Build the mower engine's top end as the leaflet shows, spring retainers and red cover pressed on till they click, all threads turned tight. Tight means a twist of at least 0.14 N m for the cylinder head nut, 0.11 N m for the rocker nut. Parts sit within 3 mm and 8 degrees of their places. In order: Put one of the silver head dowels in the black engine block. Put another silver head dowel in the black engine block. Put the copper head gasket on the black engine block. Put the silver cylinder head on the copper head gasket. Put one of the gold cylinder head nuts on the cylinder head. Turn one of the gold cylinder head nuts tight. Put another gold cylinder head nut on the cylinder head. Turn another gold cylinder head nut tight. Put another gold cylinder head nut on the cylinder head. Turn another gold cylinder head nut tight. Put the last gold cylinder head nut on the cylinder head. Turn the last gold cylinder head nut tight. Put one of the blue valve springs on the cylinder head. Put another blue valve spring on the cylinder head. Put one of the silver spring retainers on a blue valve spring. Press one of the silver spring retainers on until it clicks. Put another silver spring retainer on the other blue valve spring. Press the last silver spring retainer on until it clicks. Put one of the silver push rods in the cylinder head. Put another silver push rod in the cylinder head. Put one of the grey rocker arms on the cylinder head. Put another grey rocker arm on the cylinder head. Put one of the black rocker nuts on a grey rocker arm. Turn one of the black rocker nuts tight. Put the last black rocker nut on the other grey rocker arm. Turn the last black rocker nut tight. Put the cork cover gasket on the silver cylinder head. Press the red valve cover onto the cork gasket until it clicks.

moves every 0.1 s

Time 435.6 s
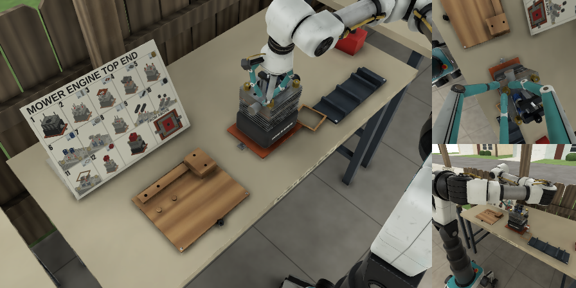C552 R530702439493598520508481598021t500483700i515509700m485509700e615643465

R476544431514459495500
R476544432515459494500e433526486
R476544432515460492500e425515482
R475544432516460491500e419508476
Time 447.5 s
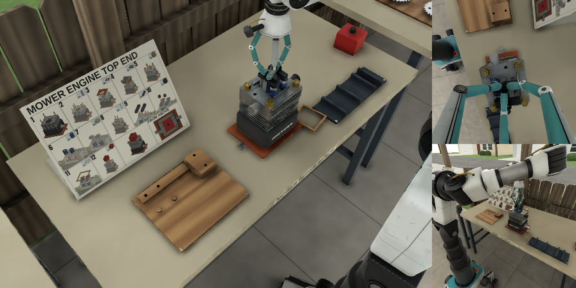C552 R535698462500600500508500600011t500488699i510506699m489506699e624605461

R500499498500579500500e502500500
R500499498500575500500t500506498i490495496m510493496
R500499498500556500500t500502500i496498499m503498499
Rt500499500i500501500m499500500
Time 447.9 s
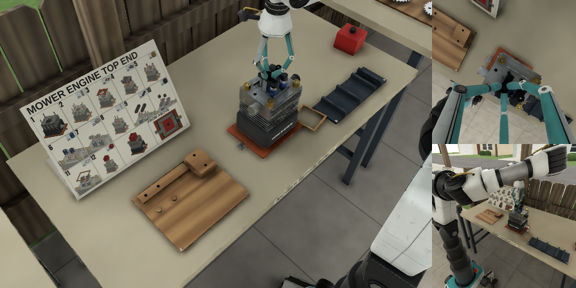C552 R535698462500600500577500564012t500488699i511506699m489506699e624605461

Rt500499500i501501500m499501500
R500499498501505500500t500498500i501501500m498501500
Rt500498500i501501500m498501500
Rt500494500i504503500m494503500
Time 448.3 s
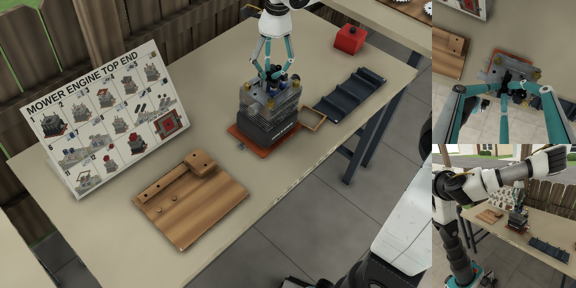C552 R535698461500600500584500554017t500486699i513508699m487508699e624605461

Rt500494500i505503500
Rt500495500
Rm498501500
Ri501500500
Rt500499500
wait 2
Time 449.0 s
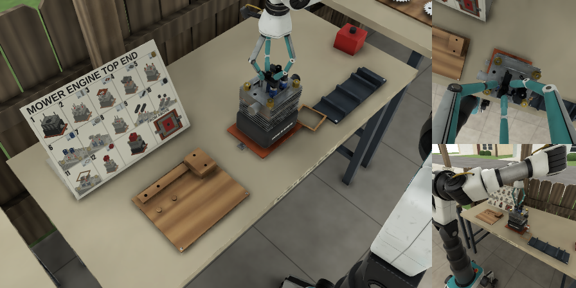C552 R535698462500600500584500554030t500479699i518510699m482511700e624605461

R500499499500477500500e502501500
R500499499500454500500
R500499499500435500500
R500499498500427500500e503508502
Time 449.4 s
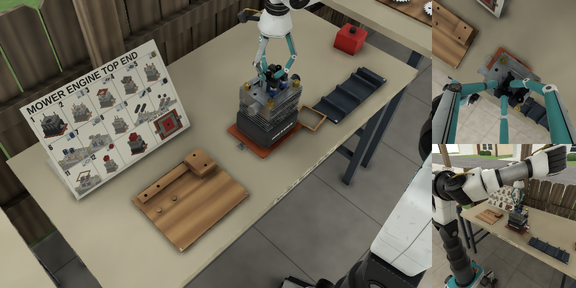C552 R535698462500600500560500580030t500479699i518510699m482511700e624605461

R501499498500424500500
R501499498500423500500e503505501
R501499498500423500500
R500499499500423500500
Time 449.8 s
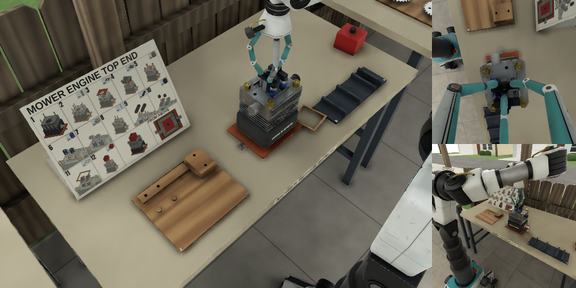C552 R535698462500600500483500598030t500479699i518510699m482511700e625607461

R500498499500423500500e502505501
R500498499500423500500
R500499498501423500500
R500499498501422500500e502505501
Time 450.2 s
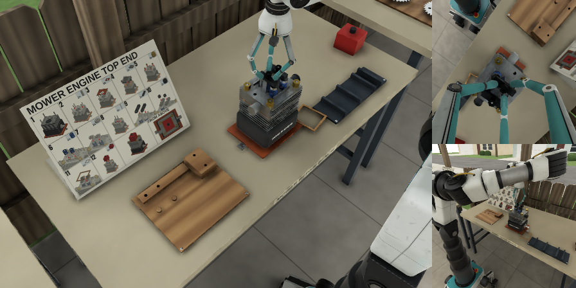C552 R535698462500600500416500554030t500479699i518510699m482511700e625609462

R500499498501422500500
R500498499500422500500
R500498498500423500500e502506501
R500499498500423500500
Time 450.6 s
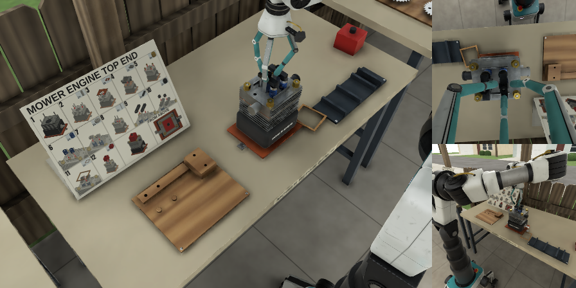C552 R535698462500600500403500475030t500479699i518510699m482511700e625610462

R500499498501423500500
R500499498501423500500e501505501
R500499499501423500500
R500499499500423500500
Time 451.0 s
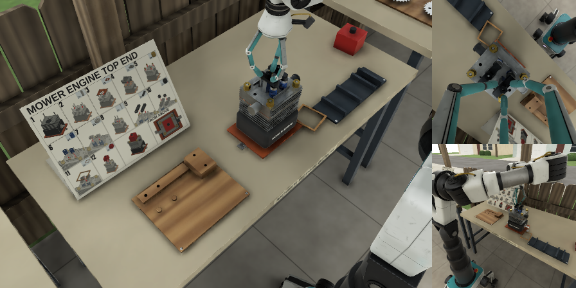C552 R535698462500600500453500412030t500479699i518510699m482511700e626612462

R500499498500422500500e501505501
R500498498500422500500
R500498498501422500500e502502500
R500499498501423500500
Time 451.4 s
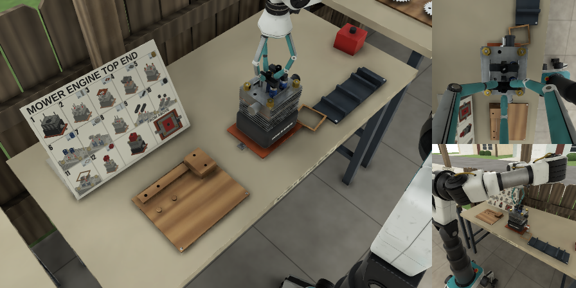C552 R535698461500600500533500406030t500479699i518510699m482511700e626613463

R500499499501423500500
R500499499500427500500t500502500i498499500m502498500e501505501
R501499499500446500500t500507500i493496500m507496500
R501498499500468500500t500500501i499499500m502499500
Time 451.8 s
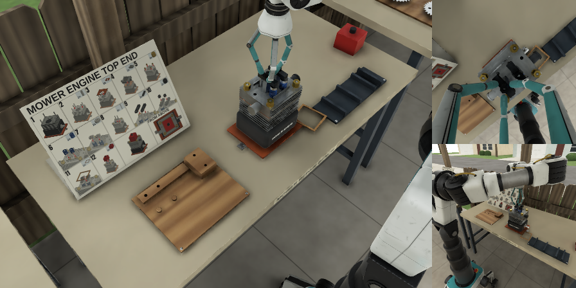C552 R535698462500600500590500455025t500481699i516509699m484509700e626614463

R500498498t500504499i493496498m507496498
Rt500501500i498499500m502499500
R500499498t500505500i497498500m504498500
Ri502501501m502499501
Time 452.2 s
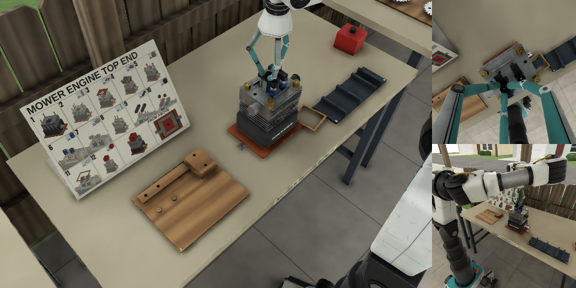C552 R535698462500600500594500467016t500485699i512507699m488507699e626614463

Rt500504500
Rt500502499i497498499m503498499
Rt500505498i490495497m508495497
Rt500503498i493496498m506497497
Rt500504498i493496498m507496497
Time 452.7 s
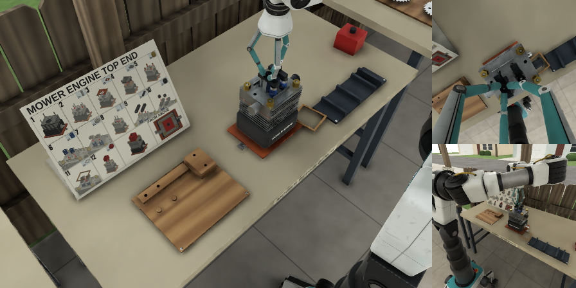C552 R535698461500600500594500467012t500487698i511506699m490506699e626614463

Rt500505498i493496497m508496496
Rt500506498i492496497m508495497
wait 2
R500498499500523500500
R500498499500546500500e501497499
R500498498500566500500
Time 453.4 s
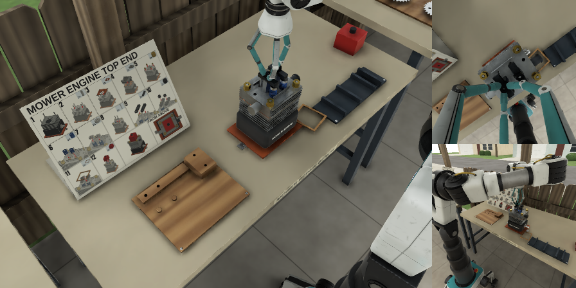C552 R535698462500600500587500451012t500487698i511506699m490506699e626614463

R500498498500574500500
R500498498500577500500i491495497m509494497e501496499
R500499499500578500500t500507498i490495496m510493496
R500498498500579500500t500508498i488494496m512493495
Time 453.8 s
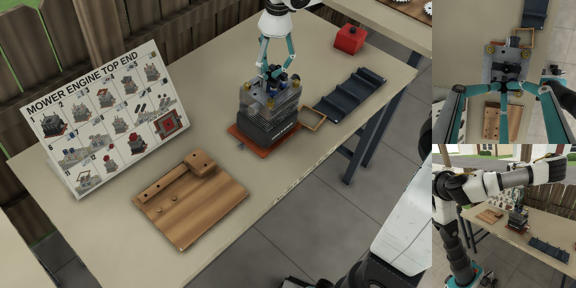C552 R535698462500600500525500403012t500487698i511506699m490505699e626612463

R500499498500579500500t500509498m512492495e501496499
R500499498500579500500
R501499498500579500500t500509497i488494495
R501499498500579500500e500496499
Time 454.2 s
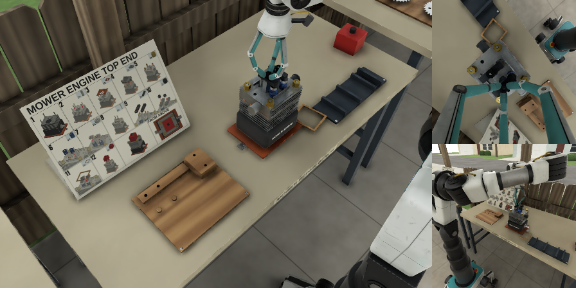C552 R534698462499600500445500417011t500487699i511506699m490505699e626611462

R501499498500579500500
R501498498500578500500
R500498498500578500500e500496499
R500499498499578500500
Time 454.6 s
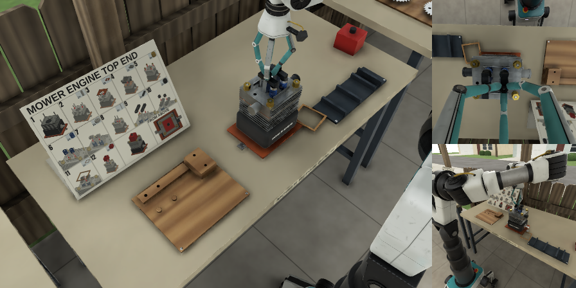C552 R535698462500600501401500486011t500488698i510506699m490505699e625610462

R500499498499579500500
R500499498500579500500e501496499
R500498498500579500500
R500498497500579500500e501495499
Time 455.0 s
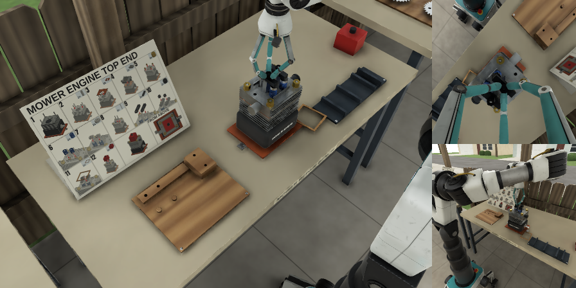C552 R535698462500600500423500564011t500488698i510506699m490505699e625608462

R500499497500579500500
R500499497500579500500e501496499
R500499497500578500500
R500499498500578500500e501494498
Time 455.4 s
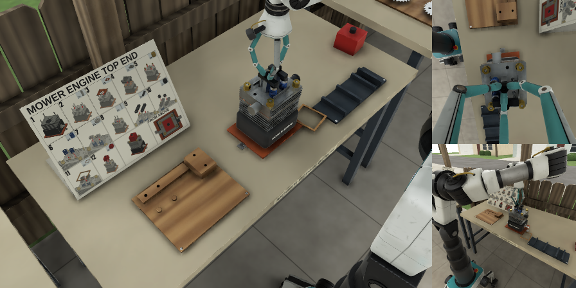C552 R535698462500600500497500600011t500488698i511506699m490506699e624607462

R500499498500578500500
R500498498500579500500t499507498i488492495m513491494
R500499498501575500500t500505499i491494497m510493496e501493498
R500499498501556500500t500502500i497498499m503498499
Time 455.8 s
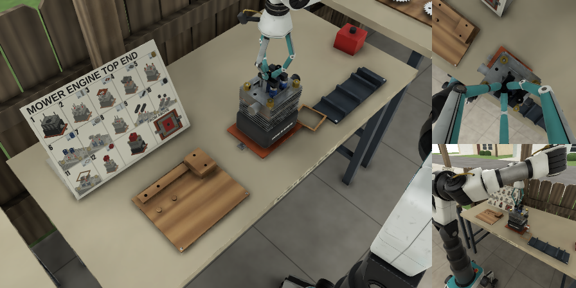C552 R535698462500600500572500570011t500487699i511506699m490506699e624605461

Rt500500499i500501500m499500500
R499499498t500499499i501501500m498501500
R500499499500505500500t500498500i501501500
Rt500497500i501502500m498501500
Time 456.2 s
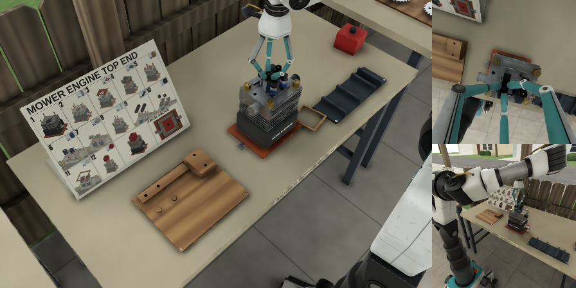C552 R535698461500600500588500547016t500486698i513507699m488507699e624604461

Rt500494501i504503500m494503500
Ri504503500m494503500
Rt500496501i504502500
Rm498501500
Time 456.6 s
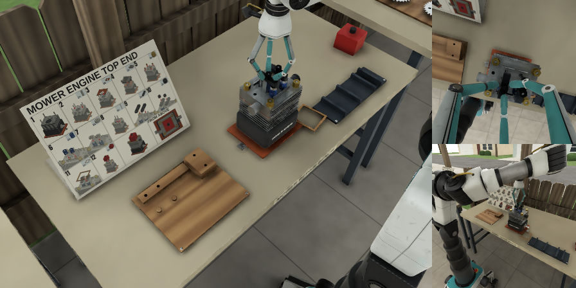C552 R535698462500600500589500546028t500480699i518510699m483510699e624604461

hold
Rt500499500
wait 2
R500498498500477500500
R500498498500454500500
R500499498500435500500e503508502
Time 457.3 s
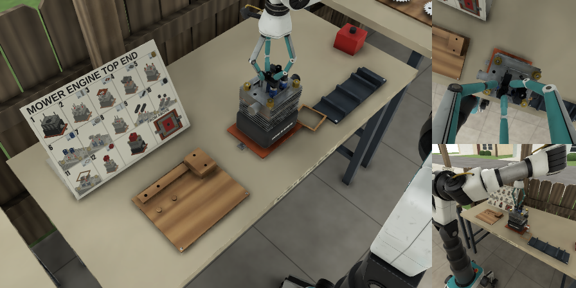C552 R535698462500600500579500561029t500479699i518510699m482511699e624604461

R500499498500428500500
R499499498500425500500
R500499498500424500500e503508502
R500499499500423500500
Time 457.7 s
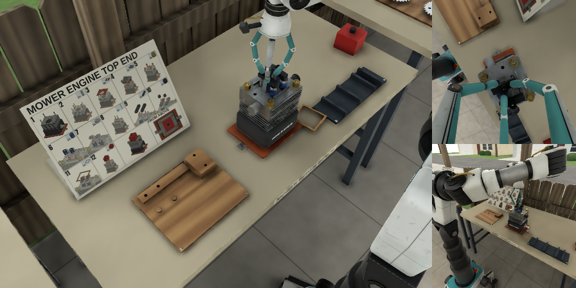C552 R535698461500600500513500599029t500479699i518510699m482511699e624607461

R500499499500423500500e503505501
R500498499500423500500
R500498498500424500500e503505501
R500499498500424500500
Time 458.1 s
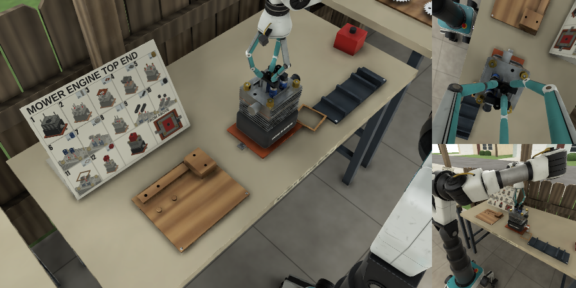C552 R535698462500600500436500577029t500479699i518510699m482511699e625608462

R500499498500424500500e503505501
R500499499500423500500
R500498499500423500500
R500499499501423500500e502505501
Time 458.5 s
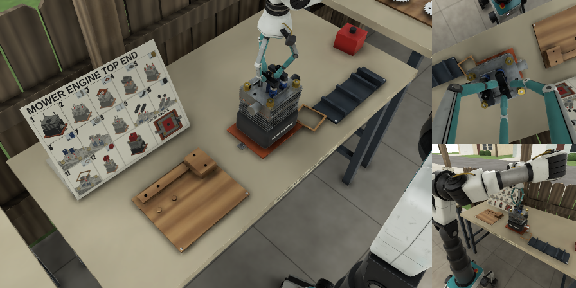C552 R535698462500600500400500506029t500479699i518510699m482511699e625610462

R500499498501423500500
R500499498501423500500
R500498498500423500500e502506501
R500499498500424500500
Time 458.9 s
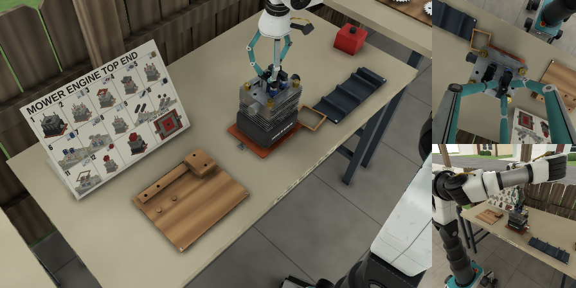C552 R535698462500600500428500431029t500479699i518510699m482511699e625611462

R500499499500424500500e502502500
R500499498500424500500
R500498498501423500500
R500498498501423500500
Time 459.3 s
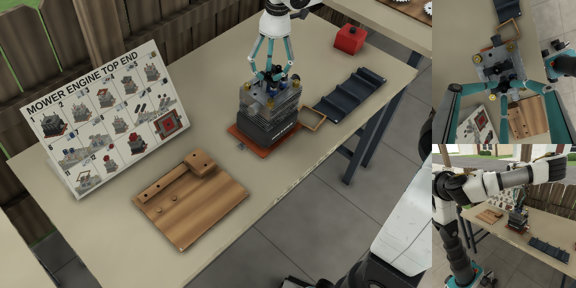C552 R535698462500600500500500400029t500479699i518510699m482511699e626612463

R501499498501423500500e502506501
R500499499500423500500
R500499499500427500500t500502500i498499500m502499500e502501500
R500499499500446500500t500508500i493496500m507496500
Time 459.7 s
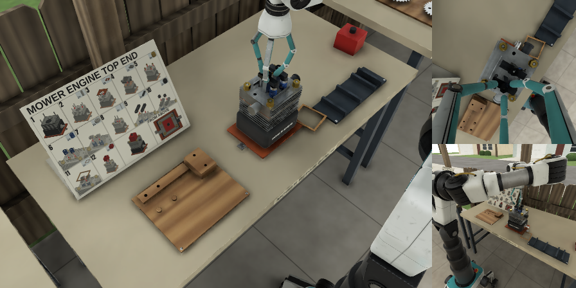C552 R535698462500600500573500432029t500479699i518510699m482510699e626614463

Rt500502500i498499500m502499500
Rt500506499i492496498m507496498
Rt500503500i498499500m502499500
Ri497498501m503498501
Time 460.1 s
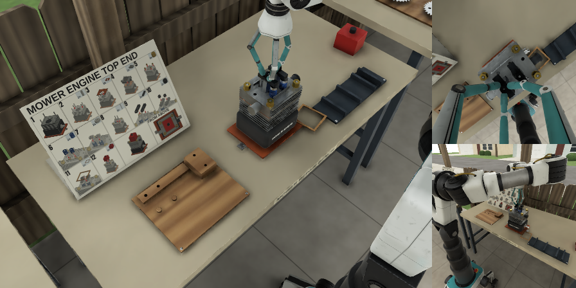C552 R535698462500600500589500454015t500486699i512507699m489507698e626613463

Rt500499501i502501501m498501501
Rt500502499i496497498m503498499
Rt500505498i493496497m506496497
Rt500506498m506496498
Ri493496498m506497498
R500498498t500506499i492495498m507496498
Rt500507498i491494497m509495497
Rt500508498i490494497
Ri490494496
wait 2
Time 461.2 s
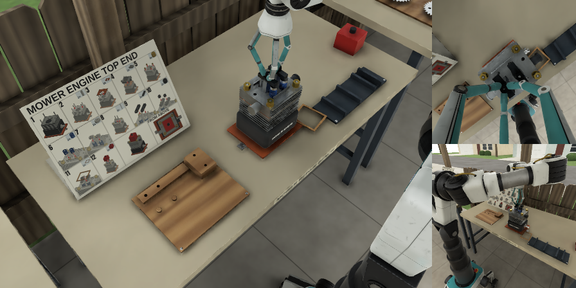C552 R535698462500600500589500454012t500488699i511506699m490506699e626613463

R500499498500522500500
R500499498500545500500
R500499498500564500500e501500500
R500499498500572500500t500508497i488495495m509494496
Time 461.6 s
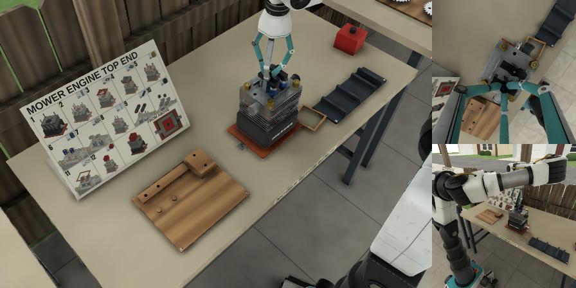C552 R535698462500600500560500420012t500488699i511506699m490506699e626614463

R500499498500575500500t500509497i487494495m510493496e501496499
R500499498500577500500t500510497i486494495m511493496
R500498498500577500500t500510496m512493495
R500498498500577500500e501496499
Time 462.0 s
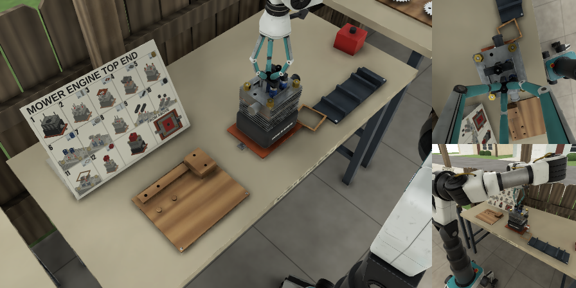C552 R535698462500600500483500401011t500488699i511506699m490506699e626612463

R500498498500577500500
R500498498500577500500
R500499498500577500500e500496499
R500499498500577500500
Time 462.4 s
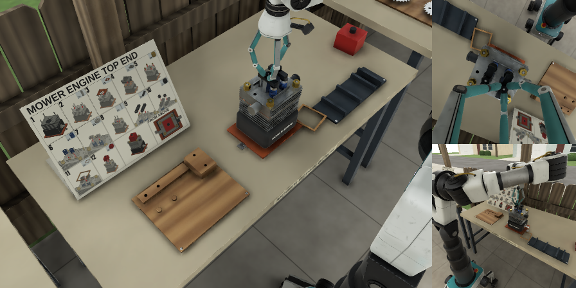C552 R535699462500600500417500445011t500488699i510506699m490506699e625611462

R500498498500577500500
R500498498500577500500e501496499
R500498498500576500500
R500498498500576500500
